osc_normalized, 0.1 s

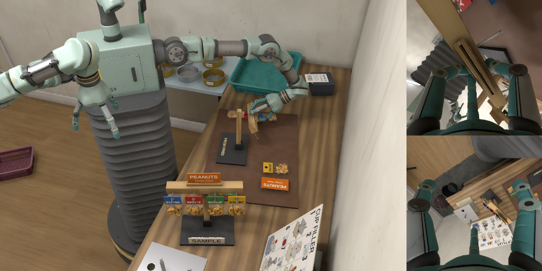R 379 -56 1243, 0 0 -100, 0 100 0, 142, tips 0 -82 147, 71 41 147, -71 41 147. L 29 547 868, -12 -85 -51, 33 45 -83, 24, tips 0 31 147, 9 -11 142, -9 -12 142. Base. Camera 1283 119 1950, -73 11 -68, 20 98 -5

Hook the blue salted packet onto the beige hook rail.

[0.000, 0.000, 0.000, 0.000, 0.000, 0.000, -1.00, 0.000, 0.000, 0.000, 0.000, 0.000, 0.000, 0.000, 0.000, 0.000, -0.006, -0.013, -0.004, 0.000, 0.000, 0.000, 0.87, 0.000, 0.000, 0.000, 0.000, 0.000, 0.000, 0.000, 0.000, 0.000, 0.000, 0.000, 0.000]
